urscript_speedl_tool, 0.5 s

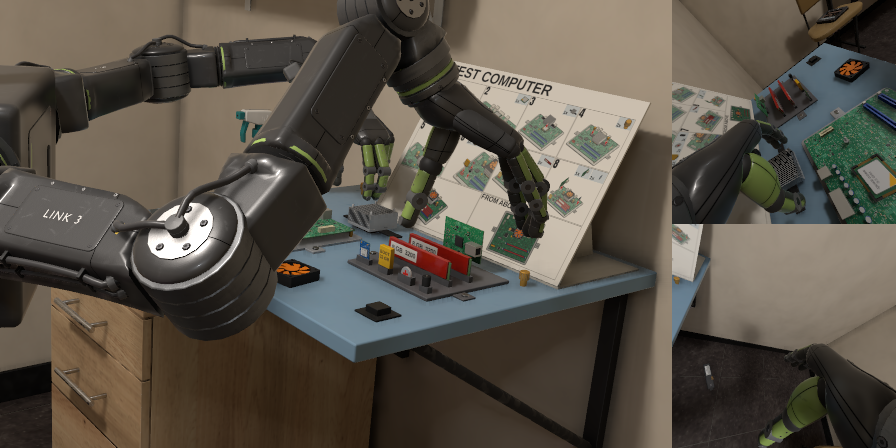R 148 260 927, 0 100 0, 99 0 13, 96, tips 15 -12 123, 21 106 124, 4 106 125, -13 107 122, -28 104 102. L 59 398 1575, -4 100 -4, -60 0 80, 75, tips 15 -1 124, 24 -92 126, 6 -92 125, -10 -40 66, -21 -39 59. Base. Camera 1253, 2 28 96, 100 -7 0

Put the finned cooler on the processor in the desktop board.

speedl(in_tool([-0.001, -0.001, 0.000, 0.00, 0.00, 0.00]), a=5) # right
rq_move(0) # right
set_thumb([0.000, 0.000, 0.000]) # right
set_index([0.000, 0.000, 0.000]) # right
set_middle([0.000, 0.000, 0.000]) # right
set_ring([0.000, 0.000, 0.000]) # right
set_little([0.000, 0.000, 0.000]) # right
speedl(in_tool([-0.051, -0.027, 0.021, 0.00, -0.06, -0.01]), a=5) # left
rq_move(55) # left
set_thumb([0.000, 0.000, 0.000]) # left
set_index([0.000, 0.000, 0.000]) # left
set_middle([0.000, 0.000, 0.000]) # left
set_ring([0.000, 0.000, 0.000]) # left
set_little([0.000, 0.000, 0.000]) # left
set_base([0.000, 0.000, 0.000])
